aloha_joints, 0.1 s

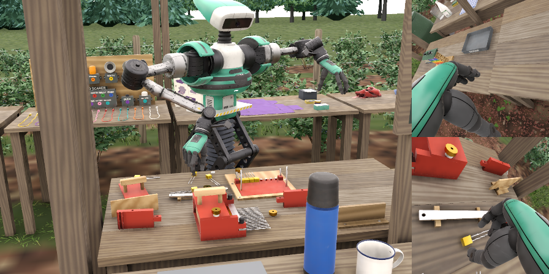R joints 86 98 -119 132 33 -85 128, 280 -451 926, 1 0 -100, 19 -98 1, 25, tips 15 19 124, 15 75 125, 6 44 75, -10 40 66, -21 39 60. L joints 98 74 -86 129 68 -76 57, 440 231 1153, 0 0 -100, -100 0 0, 96, tips 15 12 123, 21 -106 124, 4 -106 125, -13 -107 122, -28 -104 102. Torso joints 364. Base. Camera 1408 -1511 1505, -69 67 -28, 71 71 -3
[1.718, 1.298, -1.499, 2.243, 1.183, -1.325, 0.989, 1.00, 0.015, 0.012, 0.123, 0.021, -0.106, 0.124, 0.004, -0.106, 0.125, -0.013, -0.107, 0.122, -0.028, -0.104, 0.102, 1.495, 1.706, -2.081, 2.300, 0.574, -1.478, 2.235, 0.26, 0.015, 0.019, 0.124, 0.015, 0.075, 0.125, 0.006, 0.044, 0.075, -0.010, 0.040, 0.066, -0.021, 0.039, 0.060, 0.364, 0.000, 0.000, 0.000]

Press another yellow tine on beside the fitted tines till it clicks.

[1.718, 1.298, -1.499, 2.243, 1.184, -1.325, 0.989, 1.00, 0.015, 0.012, 0.123, 0.021, -0.106, 0.124, 0.004, -0.106, 0.125, -0.013, -0.107, 0.122, -0.028, -0.104, 0.102, 1.494, 1.635, -2.085, 2.238, 0.675, -1.539, 2.387, 0.26, 0.015, 0.019, 0.124, 0.015, 0.075, 0.125, 0.006, 0.044, 0.075, -0.010, 0.040, 0.065, -0.020, 0.039, 0.060, 0.364, 0.000, 0.000, 0.000]
